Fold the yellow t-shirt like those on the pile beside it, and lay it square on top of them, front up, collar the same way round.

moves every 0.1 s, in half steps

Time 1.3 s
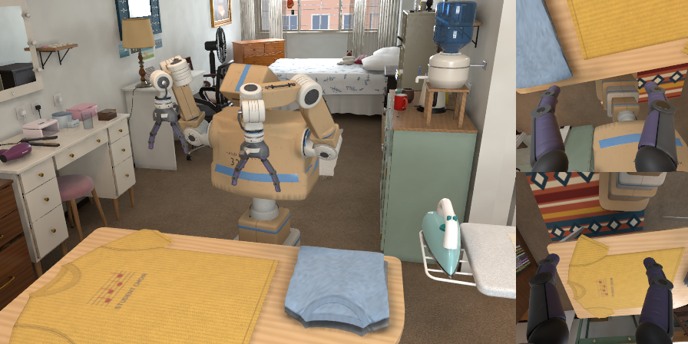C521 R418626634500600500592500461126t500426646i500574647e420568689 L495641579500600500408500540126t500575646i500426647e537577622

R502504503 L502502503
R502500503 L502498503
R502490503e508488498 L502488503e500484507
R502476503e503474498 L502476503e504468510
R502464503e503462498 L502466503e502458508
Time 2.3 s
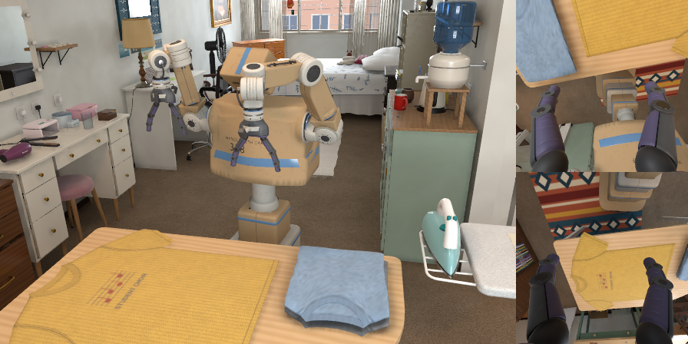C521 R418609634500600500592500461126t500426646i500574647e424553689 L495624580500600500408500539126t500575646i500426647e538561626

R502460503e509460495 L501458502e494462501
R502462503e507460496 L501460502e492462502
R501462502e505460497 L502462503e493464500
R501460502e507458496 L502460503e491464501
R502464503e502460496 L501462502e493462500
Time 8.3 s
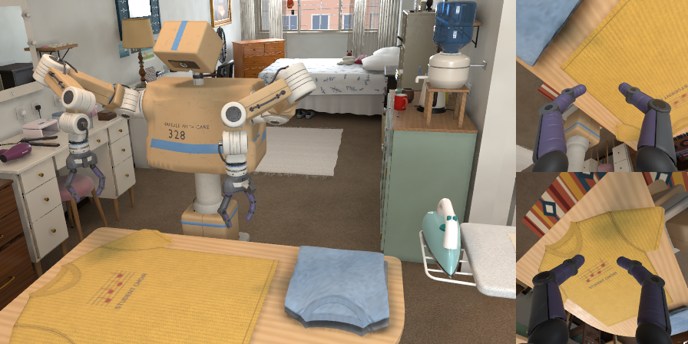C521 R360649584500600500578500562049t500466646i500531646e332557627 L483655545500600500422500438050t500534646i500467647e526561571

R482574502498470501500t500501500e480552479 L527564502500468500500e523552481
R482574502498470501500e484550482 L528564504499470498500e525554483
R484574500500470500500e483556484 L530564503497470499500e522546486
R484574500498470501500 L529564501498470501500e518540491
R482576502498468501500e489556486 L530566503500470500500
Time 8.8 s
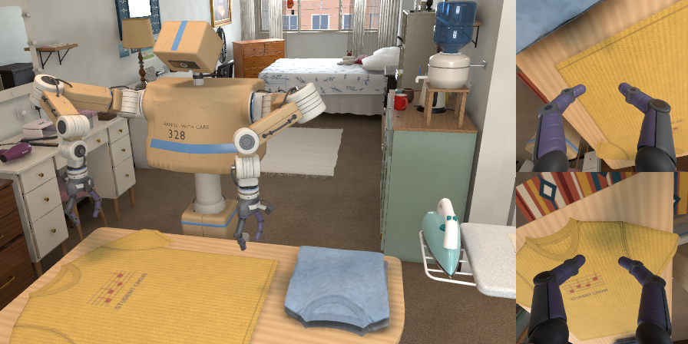C521 R355667584500600500559500581050t500466646i500533646e327572622 L490671545500600500441500419050t500534646i500467647e532574567

R482574502498470501500e486556492 L528566504500470500500
R482574502498470501500 L527564502500470500500e517550494
R487566501500472500500 L525556503498472501500e520550497
R489558502499476498500e495548496 L523550503498476501500e513542499
R489550502497480499500e494542499 L520544502500480500500
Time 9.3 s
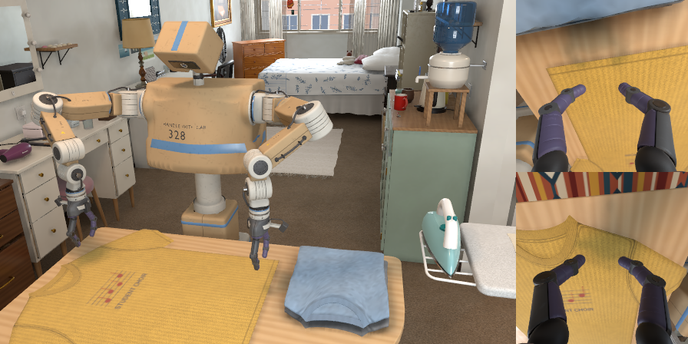C521 R351688584500600500533499594050t500466646i500533646e325586620 L498688545500600500467500406050t500534646i500467647e537587566

R489542502498484501500e496528498 L515538502500482500500
R494532501498488501500 L513528502498488501500
R495524503500490500500 L509520504500492500500
R497512502 L504510502
L501504502500498500500
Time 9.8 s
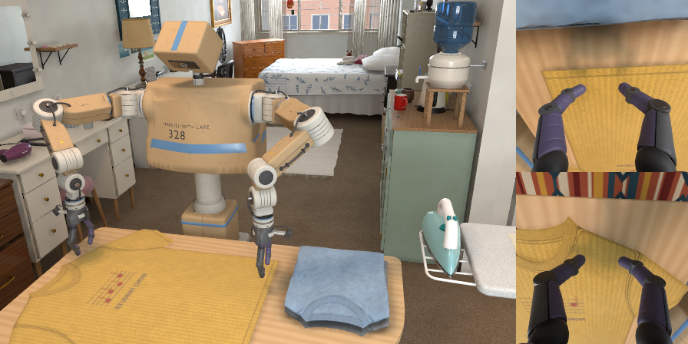C521 R349694584500600500525500597050t500466646i500533646e325591619 L500694545500600500475500403050t500534646i500467647e538592566

R501502502 L501502502
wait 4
L499502503
R502502503
hold
hold
hold
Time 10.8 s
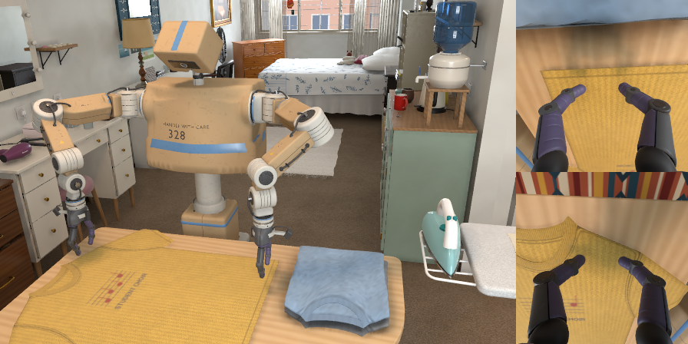C521 R349694584500600500525500597050t500466646i500533646e325592619 L500694545500600500476500403050t500534646i500467647e538592566

R500512504 L501512506
R501522506 L502524508e502524499
R501528506 L501528506e504530502
R500528504e500528500 L502528503
R501522502 L501524502
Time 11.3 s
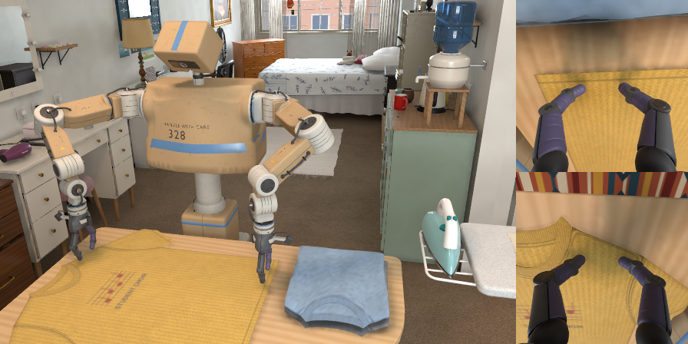C521 R349700585500600500525500597050t500466646i500533646e325596619 L501700546500600501476501403050t500534646i500467647e539597566

R499520503 L500520504
R501514502 L500512500
R501512502 L500512500
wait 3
R501506502 L499504503
L499506503i500501500
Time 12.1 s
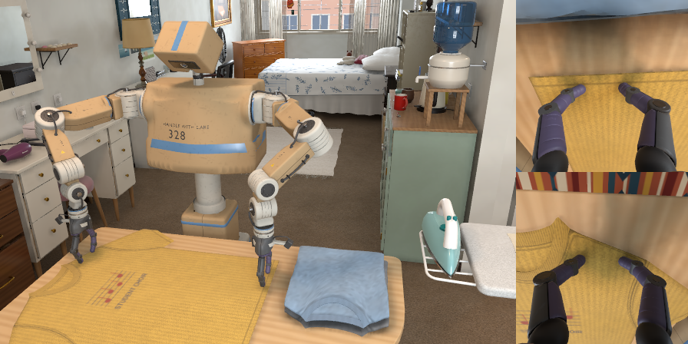C521 R349702585500600500525500597050t500466646i500533646e325599619 L501702546500600500475500403050t500533646i500467647e538599566

Rt500507499i500489499 Lt500494499i500510498
Rt500515497i500479495 Lt500487497i500519496
Rt500521494i500471491 Lt500482496i500525493
Rt500515496i500480494 L502504503t500487497i500516496
Rt500507499i500493499 Lt500494500i500506500
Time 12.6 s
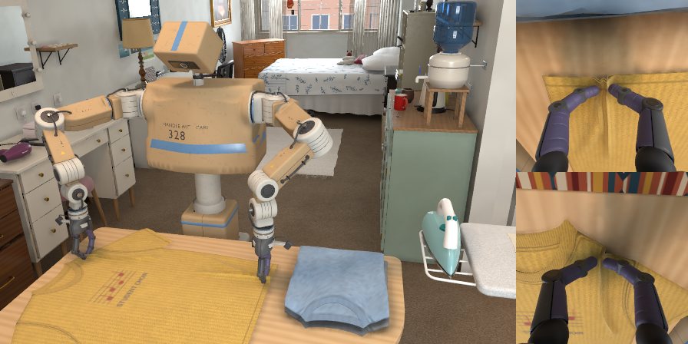C521 R349703584500600500525500597007t500485641i500509640e325599619 L500703546500600500475500403013t500518643i500489641e538600566

R499502503t500500502i500502503 Li500499503
Rt500499503i500505504 Lt500500502i500497503
Rt500496503i500507504 Lt500503501i500494502
Rt500490503i500513504 Lt500508502i500489502
Rt500486503i500516503 Lt500511502i500486502
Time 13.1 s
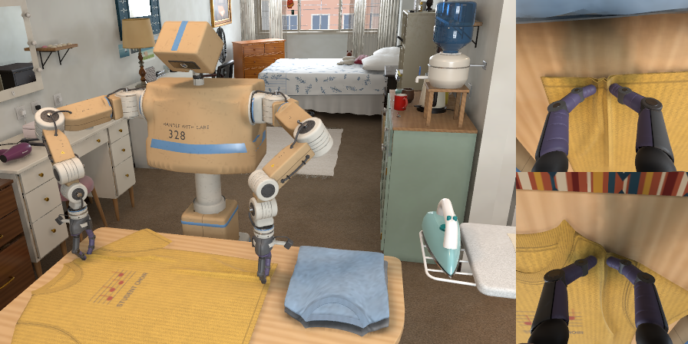C521 R349703585500600500525500597017t500482644i500516645e325599619 L501703546500600500476500403022t500520644i500482645e538600566

Rt500486502i500515502 Lt500510502i500487502
Rt500488502i500513502 Lt500509502i500490502
Rt500490502i500510502 Lt500508501i500492501
Rt500491502i500510502 Li500493501
Rt500496501i500504501 Lt500502501i500498501
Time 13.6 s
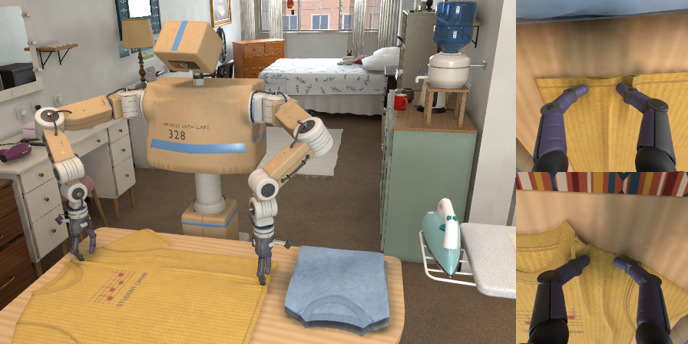C521 R349703585500600500525500597036t500473645i500526646e325599619 L500703546500600500476500403043t500530646i500471646e538599566

Rt500502500i500495500 Lt500492499i500511498
Rt500508498i500487497 Lt500482495i500525492
Rt500512497i500481495 Lt500474490i500536484
Ri500487496 Lt500481493i500526489
Rt500504500i500495499 Lt500493499i500508499
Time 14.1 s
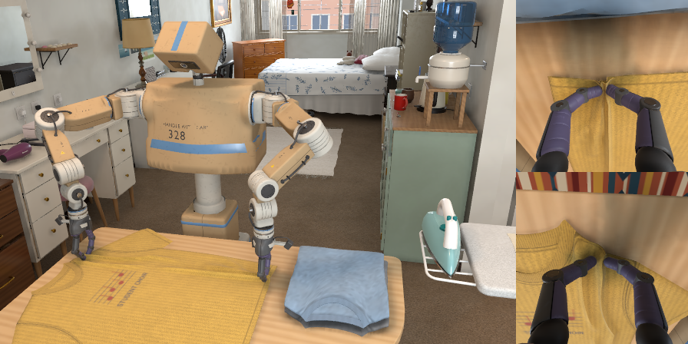C521 R349703584500600500525500597010t500484643i500511642e325599619 L500703546500600500476500403003t500513641i500493639e538600566

Rt500500501i500501501 Lt500495500i500505501
Rt500496502i500506503 Lt500501502i500497503
Rt500493503i500511504 Lt500508503i500488504
Rt500492503i500511504 Lt500510503i500486504
Rt500492503i500510503 Lt500511502i500486503
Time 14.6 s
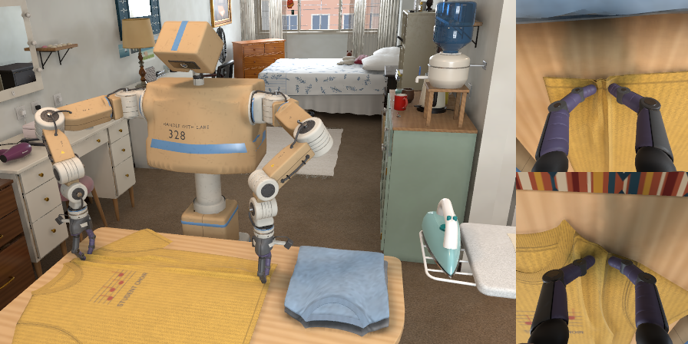C521 R349703585500600500525500597021t500480645i500518646e325599619 L501703546500600500476500403020t500519645i500482645e538599566

Rt500493502i500508502 Lt500509502i500489502
Rt500493502i500508502 Lt500507502i500491502
Lt500505502i500493502
Rt500501500i500498500 Lt500498500i500504500
Rt500506498i500490497 Lt500488496i500518494
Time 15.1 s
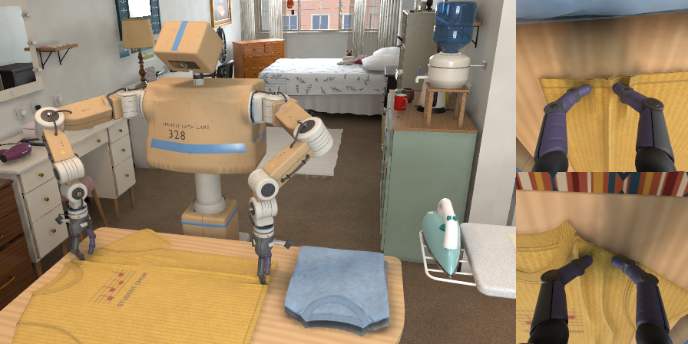C521 R349702585500600500525500597027t500478646i500521646e325599619 L500702546500600500476500403030t500523646i500477646e538599566

Rt500511497i500483495 Lt500479492i500530488
Rt500512496i500483494 Lt500480492i500528488
Rt500507498i500490497 Lt500490497i500513495
Rt500503500i500497500 Lt500494499i500507499
Rt500500501i500502502 Lt500496500i500504500
Rt500501501i500500501 Lt500495499i500506499
Rt500503500i500497500 Lt500494499i500508498
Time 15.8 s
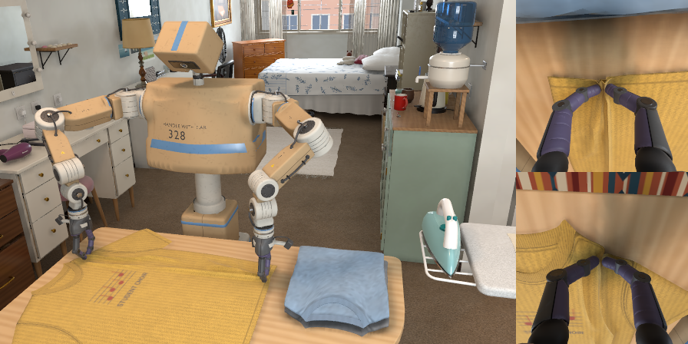C521 R349703585500600500525500597002t500489644i500507643e325599619 L500703546500600500476500403004t500512644i500491644e538600566

Rt500505499i500494498 Lt500492497i500510496
Rt500511496i500486494 Lt500488495i500516493
Rt500514494i500482491 Lt500485493i500520490
Rt500518491i500475485 Lt500479490i500527484
Rt500521489i500472482 Lt500477488i500530482
Rt500522488i500469480 Lt500476487i500532480
Rt500523487 Lt500476486i500533479
Ri500468479
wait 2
R501498502 L501496502
R501490502 L501490502
R500482500 L500482500
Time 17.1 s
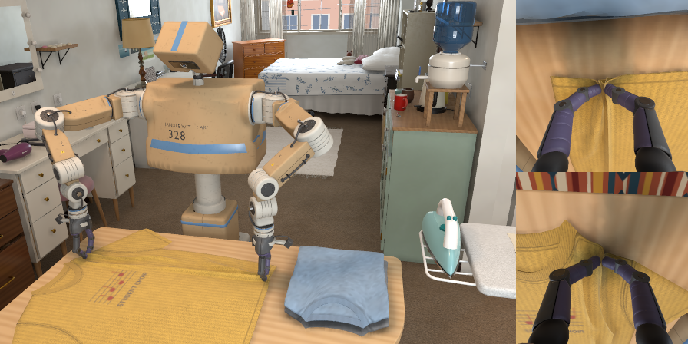C521 R349702585500600500525500597000t500491644i500507644e325598619 L501702546500600500476500403002t500510644i500492644e538599566

R499476498 L499476498
R498470497498500501500 L500470496497500499500
R497466495496500500500 L501466494496500500500
R496462493496500500500 L499460491496500500500
R495458489497500502500 L498458489497500502500
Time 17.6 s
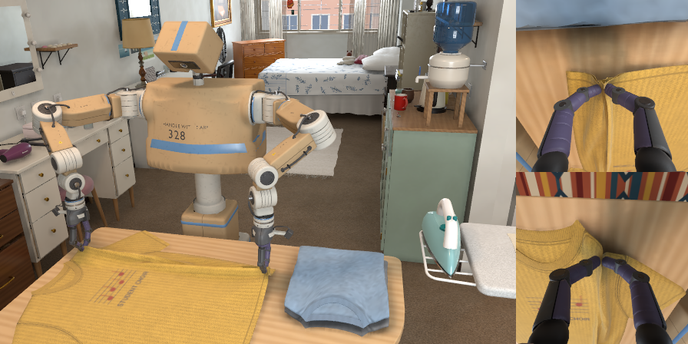C521 R349694583500600498525502597000t500491644i500507644e323593621 L501694545500600498476498403002t500511644i500492644e540593567

R496456486497500502500 L498456485497500502500
R496460486496500500500 L498460485496500500500
R496476493 L498476492
L500494500
hold
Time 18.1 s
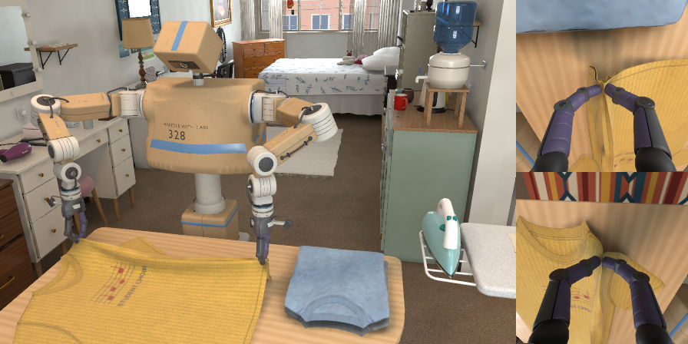C521 R347685580499600495525505597000t500491644i500507644e322588622 L500684541499600495476495403002t500511644i500492644e542589567

hold
hold
hold
hold
hold
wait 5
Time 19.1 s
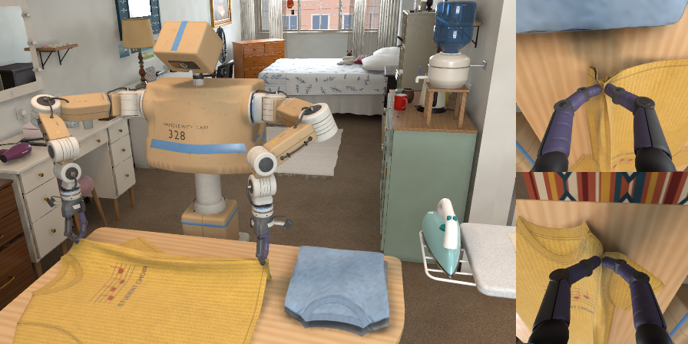C521 R348685580499600495525505597000t500491644i500507644e323588622 L500684541499600495476495403002t500511644i500492644e541589567

R501492497498500501500 L501492497498500501500
R499482491 L499482491
R495472484497500502500 L497472483497500502500
R492464479494500501500 L494464478496500500500
R494456475 L493456476496500500500
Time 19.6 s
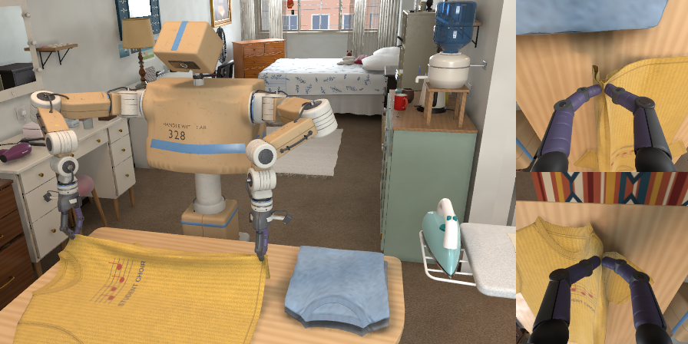C521 R346677575498600492525508597000t500490644i500507644e323585622 L499677537498600493476492403002t500511644i500492644e541586567

R493454474497500502500e510464496 L493454474494500501500
R492452472495500503500 L495452473494500501500
R493452474494500501500 L493452474494500501500
R493452474494500501500 L492452472494500501500e482464502
R492452472494500501500 L493452474496500500500e482468502
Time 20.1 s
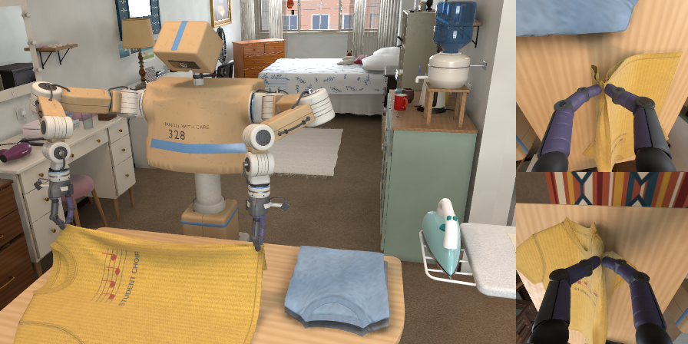C521 R344664567497599487524513596000t500490644i500507644e325577622 L497664528497599487476487404002t500511644i500492644e540578568

R492452472494500501500 L492450472494500501500e484476500
R493452474495500503500 L492452472494500501500e482474502
R493452474495500503500 L493452474494500501500
R492452472494500501500 L495452473494500501500
R494456475 L494458475496502500500
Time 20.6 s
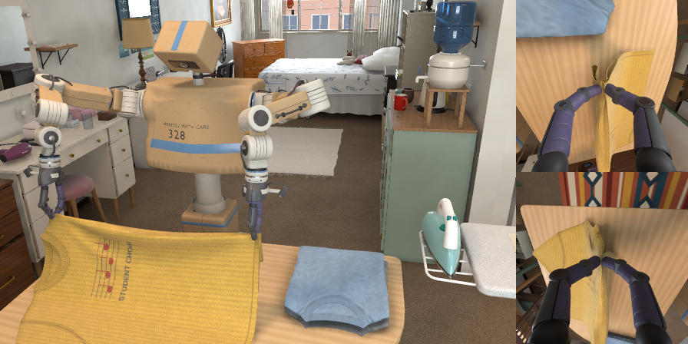C521 R342650558495598482524519595000t500490644i500507644e328571621 L495650520495598482476482405002t500511644i500492644e536571569

R495462480497500502500 L494462478496500500500
R495472484497500502500 L496472486496500500500e482476504
R496480490496500500500 L496478490496500500500e484476505
R498490497 L501490497e489488502
L501498502
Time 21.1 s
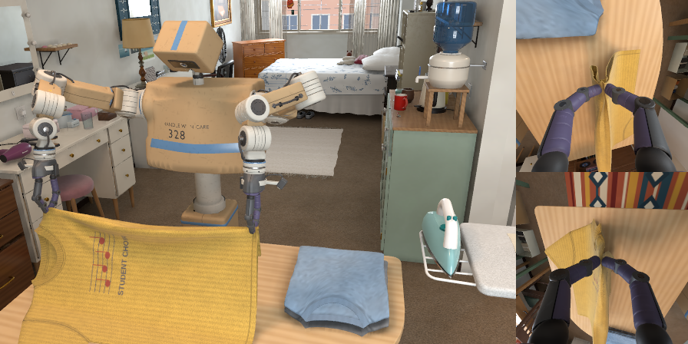C521 R341644555495598479524521595000t500490644i500507644e331567620 L494644516495598480476479405002t500511644i500492644e533566570

hold
hold
hold
hold
R499502506
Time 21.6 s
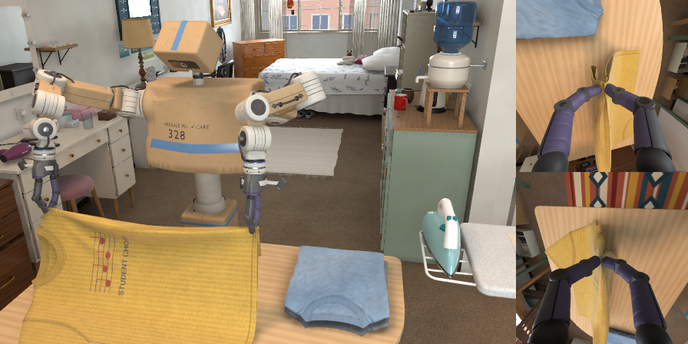C521 R341644555495598479524521595000t500490644i500507644e331567620 L494644516495598480476479405002t500511644i500492644e533566570

L502502503
hold
R502500503
hold
hold
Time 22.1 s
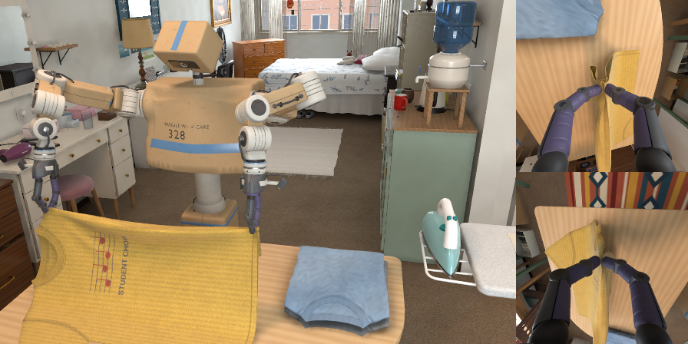C521 R341644555495598479524521595000t500490644i500507644e330567621 L494644516495598480476479405002t500511644i500492644e533566570

hold
hold
hold
hold
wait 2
R502498511 L502498511
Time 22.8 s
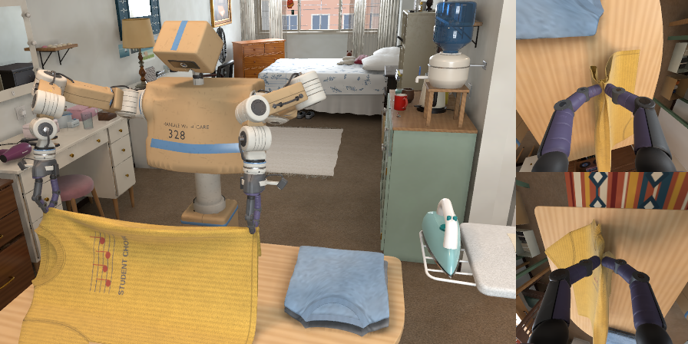C521 R341644555495598480524521595000t500490644i500507644e330567621 L494644516495598480476479405002t500511644i500492644e533566570

R504496518 L504496518
R506494525e497486511 L507494526
R509496530e498480515 L509496530
R510498536 L509500534
R510504539 L511504538
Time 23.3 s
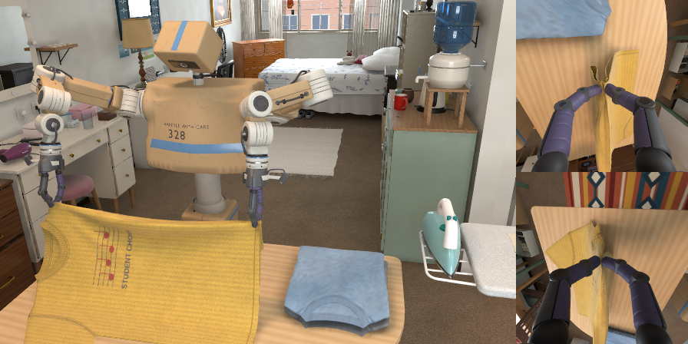C521 R343643562495598479524522595000t500490644i500507644e328564626 L495643524495598479476479405002t500511644i500492644e538565572

R511514540 L512514542
R513524544 L513526544
R512532542 L512532542
R511534540 L511534540
R509536537 L510534539
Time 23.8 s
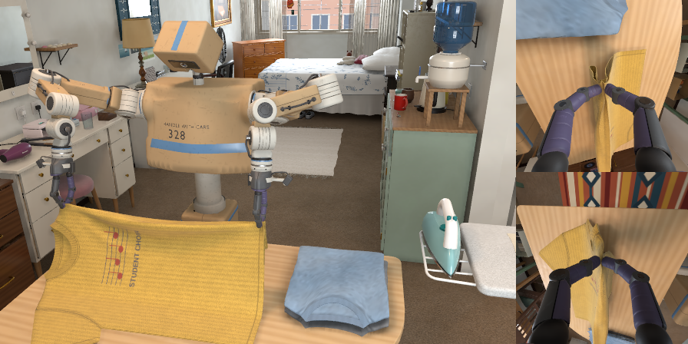C521 R346650573495598479524522595000t500490644i500507644e322568631 L498650535495598479476479405002t500511644i500492644e546568574

R508536535 L509536534
R509538534 L508540533
R509542534 L508542533
R508542533 L510542531
R507542531 L510540531e507512500
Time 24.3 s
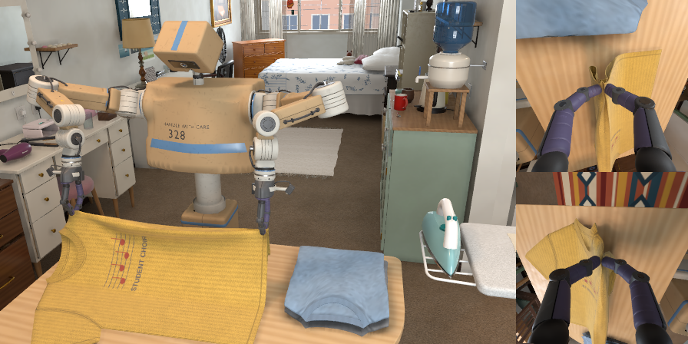C521 R348661582495598479524521595000t500490644i500507644e318573633 L501661543495598480476479405002t500511644i500492644e550574574

R507542531 L508542533
R508540533 L508540533
R508540533 L508540533
R507540531502500499500 L509540530
R508542533 L510542531503500501500
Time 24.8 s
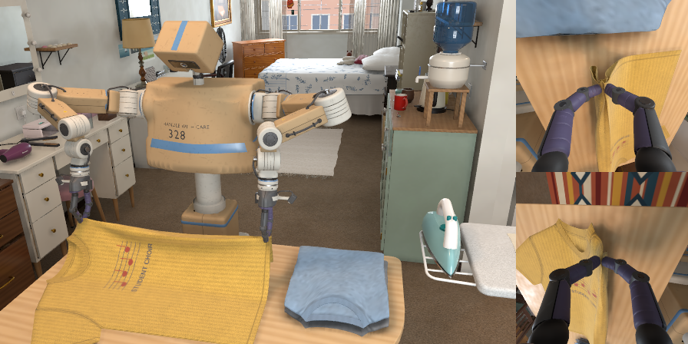C521 R350672590495598480524520595000t500490644i500507644e316580633 L503672551495598480476479405002t500511644i500492644e552580574

R510540531 L507540531
R508540533503500501500 L508540533
R508540533 L508540533502500499500
R509538534 L509538534
R509536534 L509536534
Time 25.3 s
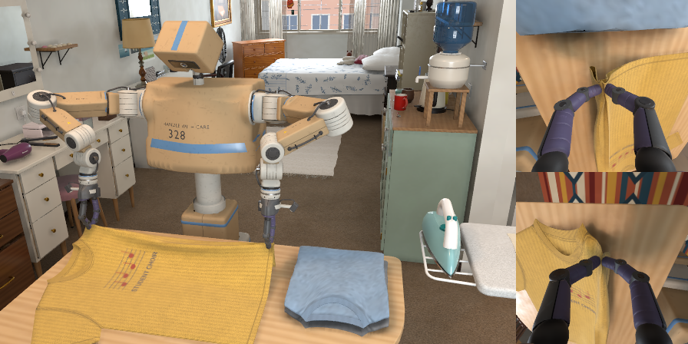C521 R352682598495598482524519595000t500490644i500507644e315587633 L504682559495598481476481405002t500511644i500492644e554586574

R509536537502500499500 L511536538
R510536539 L510536539502500499500e508534505
R510534539 L510534539e508534502
R510532539502500499500e492532510 L511532538503500501500e509522506
R511532540e496536512 L511532540
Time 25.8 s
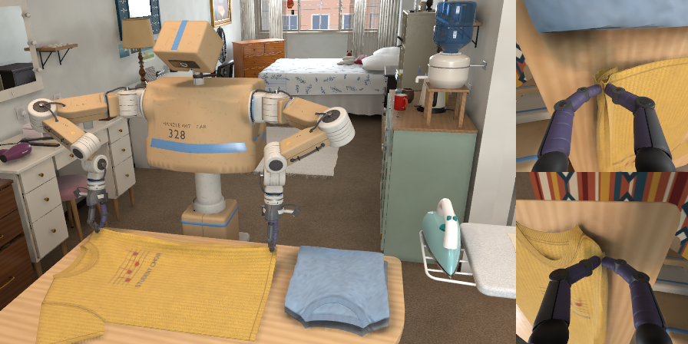C521 R354691608496598483524518595000t500490644i500507644e314595634 L507691569496598483476482405002t500511644i500492644e556595574

R511532540502500499500e497534511 L512532542502500499500
R511528540503500498500 L511528540503500498500e505528504
R512526542504500500500 L511526540504500500500e512532512
R511522540504500500500 L511522540504500500500
R510518539 L510518539
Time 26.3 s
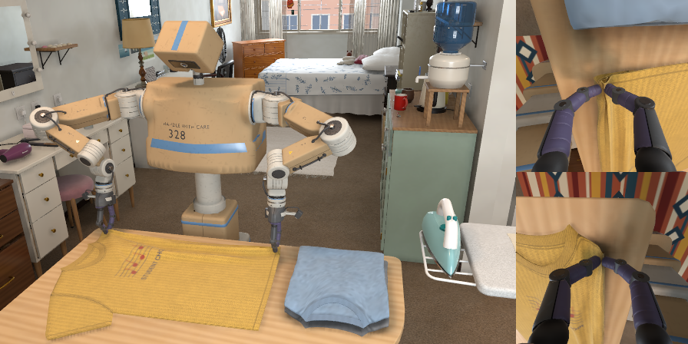C521 R357699620496599486525514596000t500490644i500507644e314602636 L510699581497599486476486404002t500511644i500492644e557603576

R508514533502500499500 L508514533503500501500
R508512528e497520514 L509512530
R506508525502500499500e497516514 L507508524502500499500
R504506518e499506506 L504504518
R502504511
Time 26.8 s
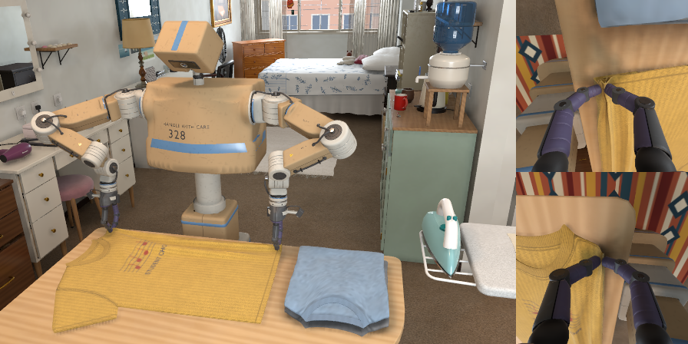C521 R359701626497599488525513596000t500490644i500507644e313607639 L512700587497599488476488404002t500511644i500492644e558606577

L500502504
hold
L501502502
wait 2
R500502500 L500504500
hold
R500502500
